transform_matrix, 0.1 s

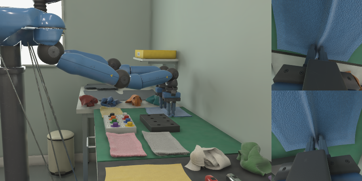R 720 -63 816, 0 0 -100, 100 -8 0, 16. L 744 122 816, 0 0 -100, -100 8 0, 15. Base. Camera 116 -1472 1181, 27 95 -15, 96 -27 1
right matrix: 0.082 0.997 0.004 0.720 0.997 -0.082 0.000 -0.063 0.001 0.004 -1.000 0.816; gripper: 0.016
left matrix: -0.083 -0.997 0.001 0.744 -0.997 0.083 0.002 0.122 -0.002 -0.001 -1.000 0.816; gripper: 0.015
base: 0.000 0.000 0.000

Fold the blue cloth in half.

right matrix: 0.082 0.997 0.000 0.720 0.997 -0.082 -0.001 -0.063 -0.001 0.000 -1.000 0.814; gripper: 0.015
left matrix: -0.083 -0.997 -0.001 0.744 -0.997 0.083 0.002 0.123 -0.002 0.001 -1.000 0.814; gripper: 0.014
